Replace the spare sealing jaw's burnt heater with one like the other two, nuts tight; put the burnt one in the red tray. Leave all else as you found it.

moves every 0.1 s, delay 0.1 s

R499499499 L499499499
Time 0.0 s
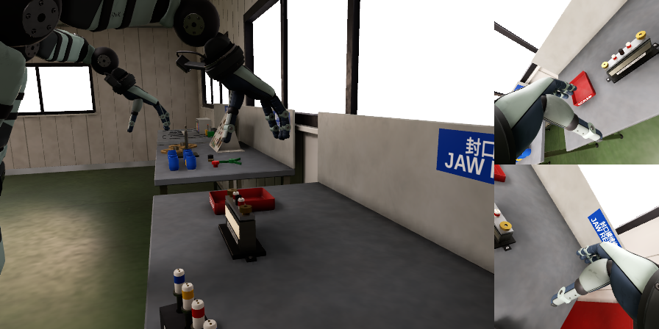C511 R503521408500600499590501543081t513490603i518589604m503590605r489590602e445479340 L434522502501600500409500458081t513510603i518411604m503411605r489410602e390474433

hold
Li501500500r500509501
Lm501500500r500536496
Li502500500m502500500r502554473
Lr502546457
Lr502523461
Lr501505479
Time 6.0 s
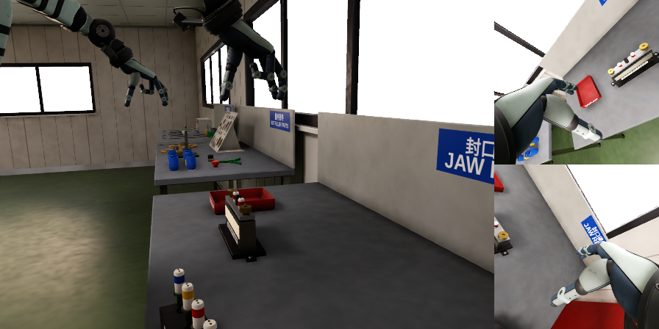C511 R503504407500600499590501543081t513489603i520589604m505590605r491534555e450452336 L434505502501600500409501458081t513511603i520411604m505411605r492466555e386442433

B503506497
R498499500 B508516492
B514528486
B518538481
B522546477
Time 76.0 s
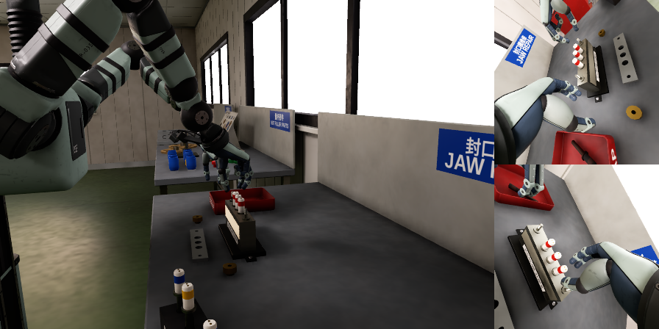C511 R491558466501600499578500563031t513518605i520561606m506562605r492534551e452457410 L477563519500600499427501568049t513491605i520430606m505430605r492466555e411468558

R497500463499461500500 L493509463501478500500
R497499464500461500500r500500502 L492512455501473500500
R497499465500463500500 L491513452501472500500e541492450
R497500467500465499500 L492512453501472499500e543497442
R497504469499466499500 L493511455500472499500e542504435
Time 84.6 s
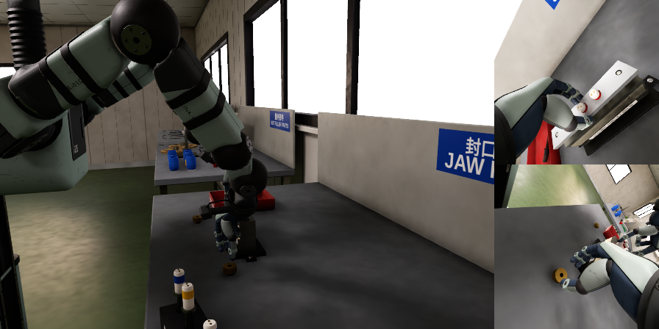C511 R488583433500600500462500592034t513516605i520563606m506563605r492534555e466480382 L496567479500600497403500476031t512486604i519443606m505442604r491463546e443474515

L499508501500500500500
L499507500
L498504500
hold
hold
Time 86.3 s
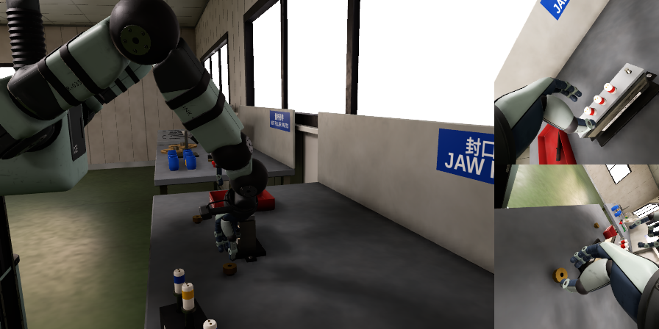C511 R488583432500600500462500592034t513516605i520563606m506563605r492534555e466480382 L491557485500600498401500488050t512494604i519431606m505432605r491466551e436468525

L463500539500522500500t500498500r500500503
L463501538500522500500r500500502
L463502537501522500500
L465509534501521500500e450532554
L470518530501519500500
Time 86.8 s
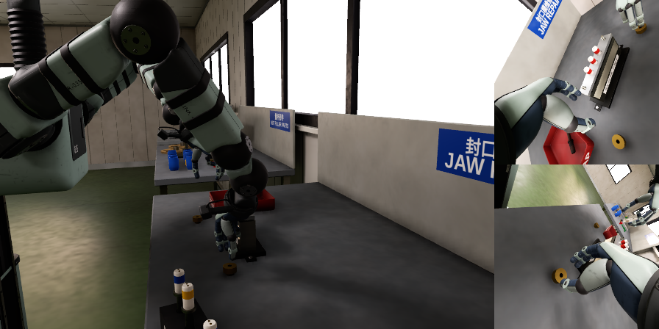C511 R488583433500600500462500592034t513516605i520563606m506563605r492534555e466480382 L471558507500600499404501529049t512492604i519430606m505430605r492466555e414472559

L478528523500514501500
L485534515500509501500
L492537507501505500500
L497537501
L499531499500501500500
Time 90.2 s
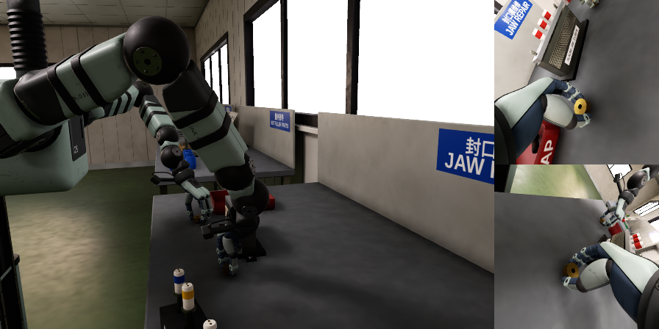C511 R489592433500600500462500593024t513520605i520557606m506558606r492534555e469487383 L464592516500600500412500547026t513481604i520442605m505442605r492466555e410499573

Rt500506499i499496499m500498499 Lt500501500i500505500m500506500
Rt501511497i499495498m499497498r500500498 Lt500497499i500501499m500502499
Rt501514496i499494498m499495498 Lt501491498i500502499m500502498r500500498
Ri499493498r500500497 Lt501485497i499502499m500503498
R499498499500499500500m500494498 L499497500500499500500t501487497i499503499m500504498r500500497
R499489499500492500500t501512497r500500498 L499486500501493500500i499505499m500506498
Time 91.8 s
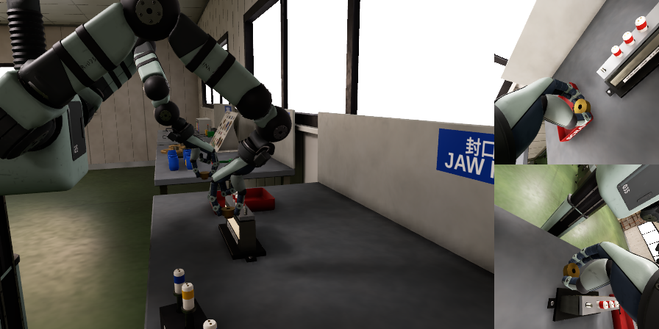C511 R489560434500600500403500523022t513522604i520556606m505557605r492534548e463469405 L472557511500600500406500467022t513480604i519445605m505445605r492466549e423462542

R507493525500465500500 L542504472500469499500e538517440
R508498530500465500500i499493498r500501499 L531508478499477499500r500499500
R508501532499464499500 L516513488500487500500e518516471
R507502532499465499500e500529538 L506510496500495499500e508507482
R506502530500467499500e503533529 Le502501490
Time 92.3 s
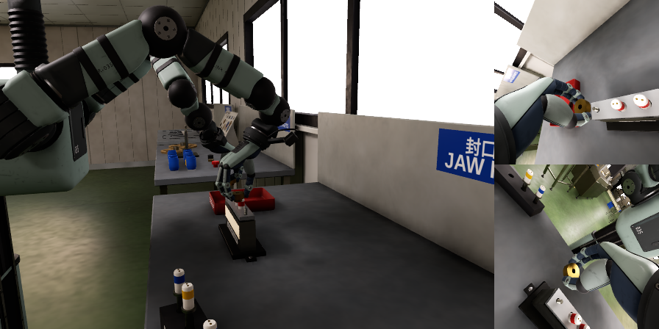C511 R495557448500600500409500458022t513521604i520555606m505557605r492535547e461474429 L491560498499600500432500427022t513480604i519445605m505445605r492465547e439468512

R505507521500475499500e505532519 L499499500
R503512511500486500500e506526509
R501511503500494500500e504516504
Re503508501
R498500499
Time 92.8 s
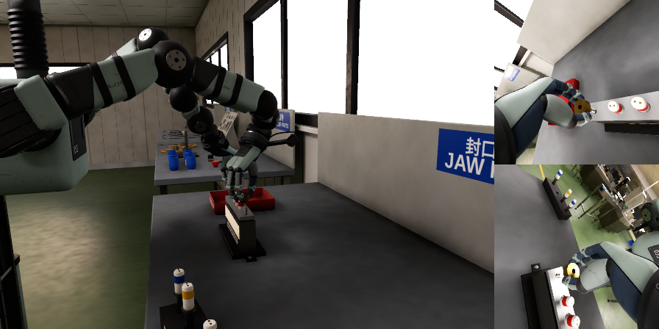C511 R498561458500600500432500426022t513521604i520555606m505557605r492536547e462487439 L491561498500600500432500426022t513480604i519445605m505445605r492464547e439468510

hold
hold
L499500500
hold
hold
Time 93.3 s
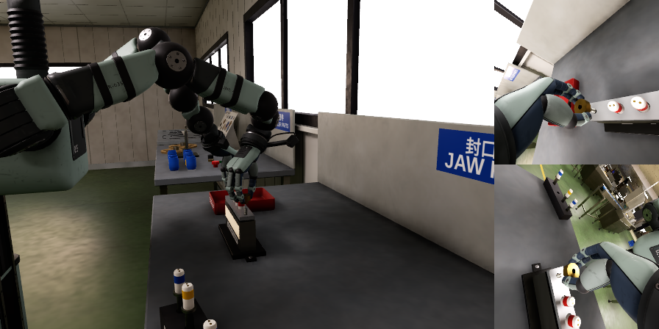C511 R497561458500600500432500426022t513521604i520555606m505557605r492536547e463487439 L491561498500600500432500427022t513480604i519445605m505445605r492464547e439468510

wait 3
R498499498
hold
hold
R500502501 L499503500
R501504503 L499506500500500501500
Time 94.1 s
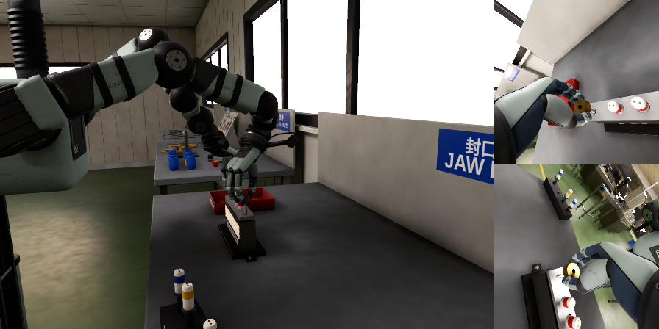C511 R497561458500600500432500427022t513521604i520555606m505557605r492536547e462487439 L491561498500600500432500427022t513480604i519445605m505445605r492464547e439468510

R500505502 L499507500
R499505500501500500500 L499507500
R498506499 L498507499
R498506499 L498506499
R499507499e504511499 L499505500
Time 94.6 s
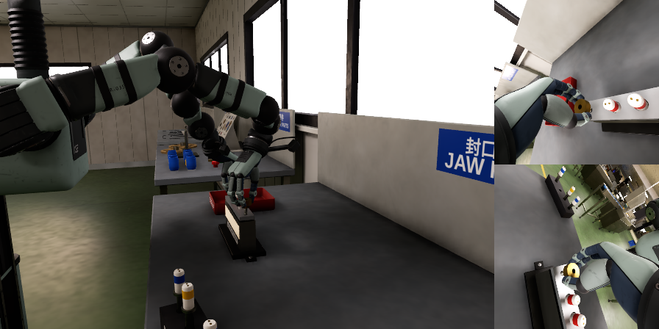C511 R498565459500600501432500426022t513521604i520555606m505557605r492536547e463490439 L491565498499600500432500427022t513480604i519445605m505445605r492464547e441470510

R499507499e505513498 L499504500
R498505499
R498504500 Lt501488497r500499499
hold
hold
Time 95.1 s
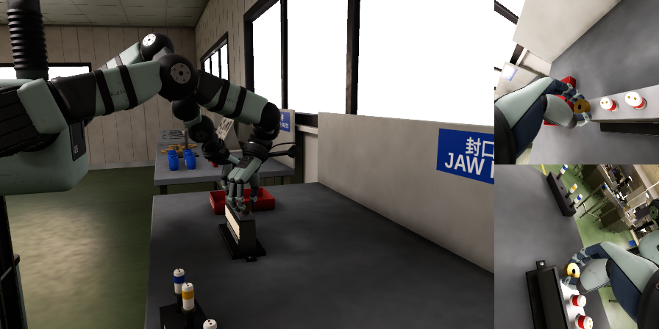C511 R498568459500600501432500426022t513521604i520555605m505556605r492536547e464493439 L491567498500600500432500426022t513480604i519445605m505445605r492464547e441471509

R499502500500511500500t501514497i498492498r500501500 L499502500500511500500t502487497i500505498
R499502500500524500500t501515496m500494498 L498502501500524500500t502486496i500506498
R499502501500537500500 L498502501499537501500
R499502501501548501500t502515496 L498503501499548502500t500486497m499507498
R499502501501552501500 L498503501499552501500e481496552
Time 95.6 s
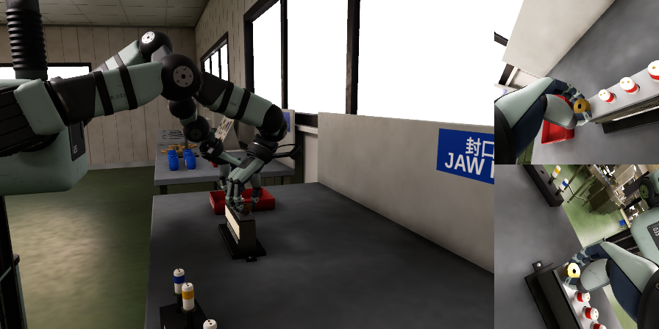C511 R498568459501600500413501452022t512522604i520555605m505556605r492536547e467493433 L491567498500600500413500452022t514479604i520445605m505445605r492463546e439468518

R499502501501551501500 L498503501499551501500e480495539
R499502501501552500500 L497503501499552501500e483501534
R499502500500553500500 L497503501499553501500
R499502500500554501500 L498503501499554501500
R499502500501554501500 L498503501498554501500
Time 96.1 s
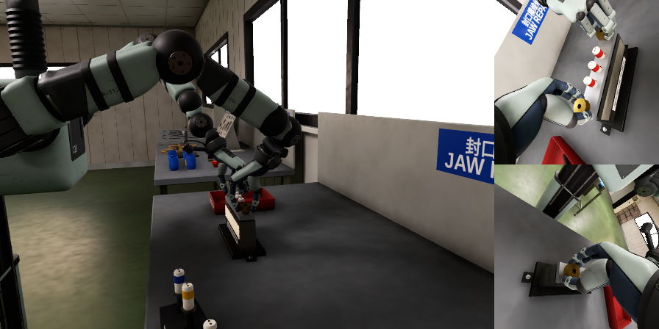C511 R498568459500600500410500544022t512522604i520555606m505557605r492536547e471485414 L491566498499600500410499543021t514479604i521445605m504445605r492463546e430467539

R499502500501554501500 L498503500498554500500t498487496
R499502500501553501500 L498502500499553500500
R499501500500554500500 L498502500499554501500
R499502500500554501500 L499502500499554501500
R498502500500554501500 L499502500499554501500
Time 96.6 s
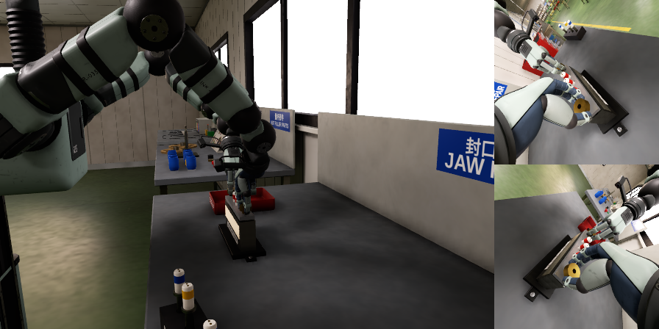C511 R497568459500600500488500599022t512522604i520555605m505556605r492536547e465473397 L491567499500600500487500599021t514479604i520445605m504445605r492463546e436476539

R498501499500553501500e492488501 L498501500499553500500
R498502499500552500500 L498501500499553500500
R497502499500552500500 L499501500499552501500
R497502499500551501500e498497535 L498501500499551501500
R498502499500551501500t504514496i499491497e503507537 L498501499499551500500
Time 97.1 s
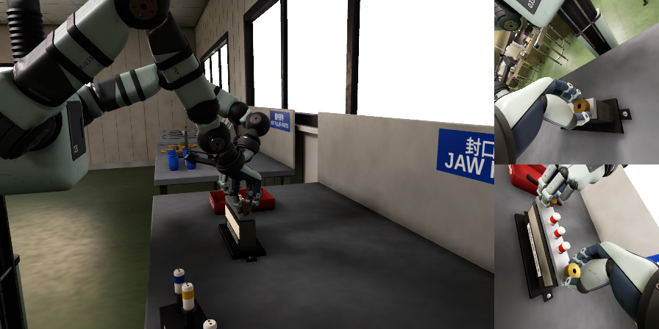C511 R497568459500600500576500565021t511522604i520555606m505557605r492536547e460465401 L490567499500600500575500566021t514479604i521445605m504445606r492463546e448488524

R498502498500552501500 L498502499499552500500
R498502498499552500500 L497502499499552500500
R498502499499546500500 L497501499500546500500
R498502499500536500500 L498501499500536500500
R498502499500522500500 L498501498500522501500e500503482
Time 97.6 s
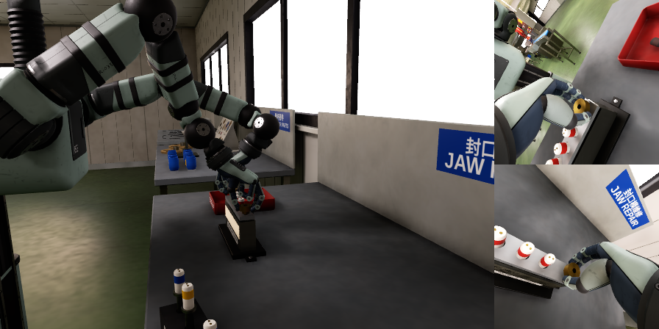C511 R498568459500600500598500480021t513522604i520555605m505557605r492536547e458467425 L490567499500600500598500480021t513479604i520446605m504445605r492463546e451494505

hold
L498502499500502500500t498487497
hold
hold
R498501499500499501500t502513497 L497500499500499500500t498488497i499505499m501506498
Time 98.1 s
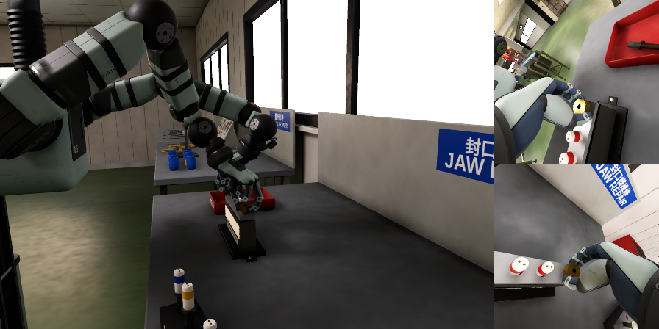C511 R498568459501600501592500461021t513522604i520555605m505557605r492536547e457469429 L490567499500600500592500462022t513479604i521446605m504445605r492463546e451493500

R498500499500497501500t501506499i499496499m500497499 L497500499500497500500t499494499i499502499m500503499
R497499499500494500500t500499500i500501500m500501500 L498500499500495501500t501500500i500499500m499500500
R497498499500490500500 L498499499500491501500t500501500m499499500
R498498499500480500500m500501500 L498500499500480500500i500499500
R498498499500469499500t499499500i500500499m500501500e507494470 L498500499501469500500t500501500i500499500m500499500
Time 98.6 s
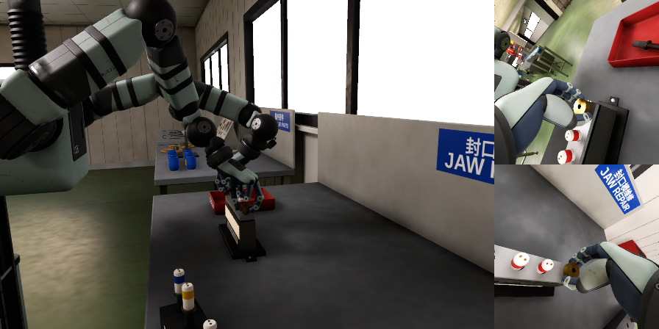C511 R498568459500600501595500470025t514521604i521558606m505558605r492536547e457468427 L490566499499600500595501470024t513481604i521444605m504444606r492463546e451493503

R498498499500460499500t499498500i500501500m500502500 L498499499501460500500t500502500i500498500m500499500
R498498500500455500500t499494500i500506500m500506500r500499501 L498499499501455500500t500506500i500493500m500494500r500501501
R498499500500453499500t500494500i499508500m500508500r500499504e507500450 L499499499501453500500t500507500i500492500m501492499r500502505
R498499500500451499500t500495500 L499499500500452499500t500505500r500503505
R499498500500450499500i499503500m500502500r500499505 L498499501500452499500t500502500i499497500r500502506
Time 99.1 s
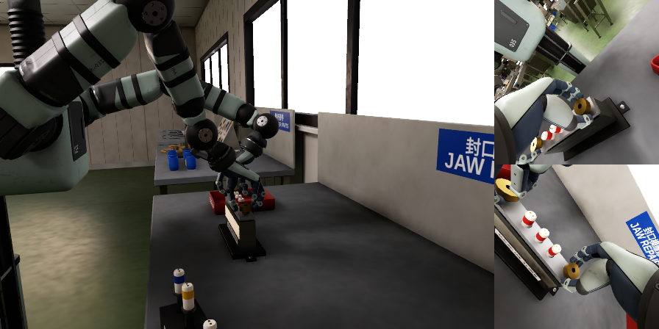C511 R497567458499600500591500542035t513516604i521563606m505564605r492536548e460465405 L490567499499600501590501543035t513486604i521438605m504438606r492464548e449490518

R500499500500450499500m500499500r500499504 L498500501501452500500t500499500m501499500r500501505
R500500500500449499500i500499500r500499504 L499500500501450500500
R500500500500449499500r500499503 L499499500501450499500
R500499500500449499500 L499499501501450499500
R499499500499449499500 L499500501501450499500e477486525
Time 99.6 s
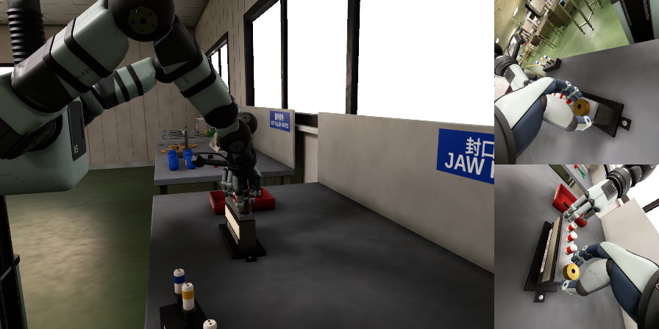C511 R498567459500600500520500598039t513514604i520566605m505565605r492534555e464472390 L490567499499600500519500598039t513487604i520435605m505435605r492467555e440479535

R499500500499449499500 L500500500501450499500
R500500499500449499500 L500501500501450499500m499498500
R498500499500450500500 L500500500501451499500
R498500499499450500500 L499499500501450499500
R498500500499449500500 L499499500501449499500
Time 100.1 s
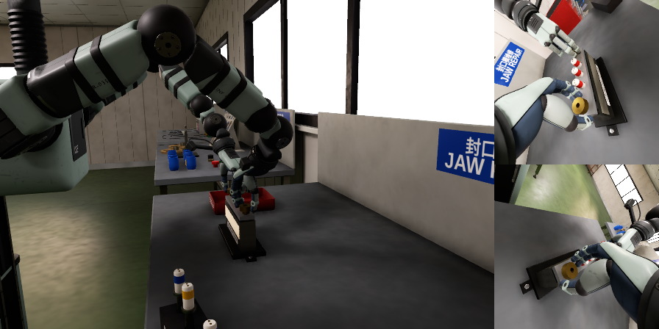C511 R498567459500600501432500573039t513514604i520566605m505565605r492534555e469480404 L491567499499600500432499573039t513487604i520435605m505435605r492467555e430471544

R498499500499450499500 L500499501501450499500
R499499499499451499500 L501499500501451499500
R499499499499451500500 L500498499501451499500
R499500499499452500500 L500498499501451499500e519501447
R499500499500451499500 L500499499501449499500
